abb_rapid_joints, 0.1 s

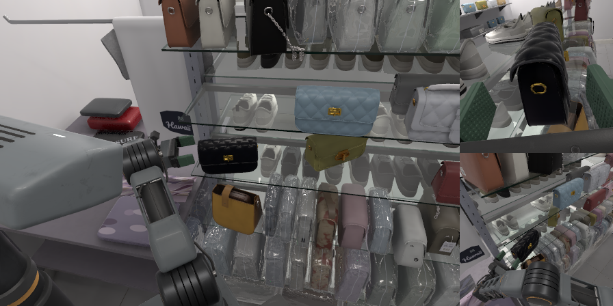R joints 5 54 78 -79 109 -47, 522 -217 102, -44 -89 9, -90 44 0, 94. Torso joints 595. Camera -305 42 781, 69 -34 -64, -51 -86 -9
MoveAbsJ [5.2,53.7,78.5,-79.4,109.1,-46.8], vmax, fine, tool0;
g_MoveTo 94.0;
Set_torso [595.0];

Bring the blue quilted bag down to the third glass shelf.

MoveAbsJ [0.9,48.3,83.1,-76.6,108.7,-46.5], vmax, fine, tool0;
